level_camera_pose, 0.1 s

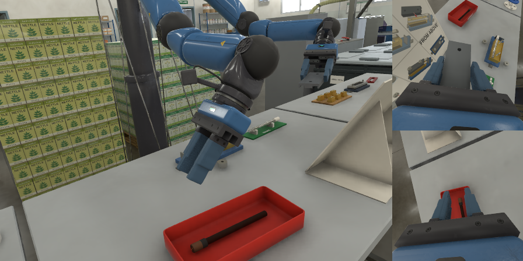R -26 223 401, -57 76 -31, -45 3 89, 32. L 363 166 849, -45 59 -67, -83 0 56, 58. Base. Camera 390, -3 35 94, 100 8 0
R493556350443576469455503589032 L591542462455559433417500556058 B500500500

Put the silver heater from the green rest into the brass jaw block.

R498557360450583474469511595046 L591541462455559433417500556045
